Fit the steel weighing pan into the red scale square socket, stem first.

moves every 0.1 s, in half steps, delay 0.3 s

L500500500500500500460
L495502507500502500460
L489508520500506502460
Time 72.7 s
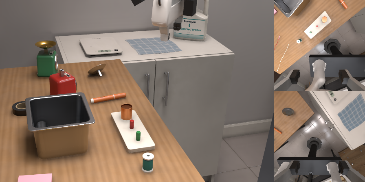C527 R515569620500600500539500592080e634526612 L519577478500600500539500592080e629520430

L478518542498514502500
L469524561499524504500
L461530575499530504460
L461530575499534506480
L462530572499534508500
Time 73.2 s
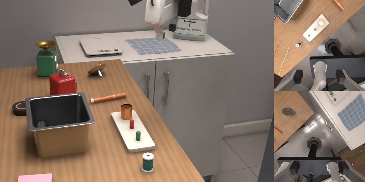C527 R515569620500600500539500592080e634526612 L516580485499600499547501588057e625518431

L464528568501534508500
L465528564501536508500
L467528562501536508500
L468526559501534508500
L470526559501534506500
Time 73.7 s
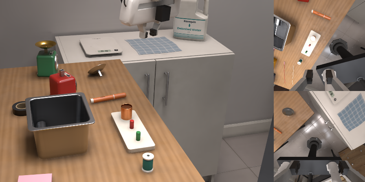C527 R515569620500600500539500592080e634526612 L505588504494600499572505569026e609515440

L470526557503534506500
L470526557503534508500
L470526555503534508500
L472526557505534507500
L470526555505534507500
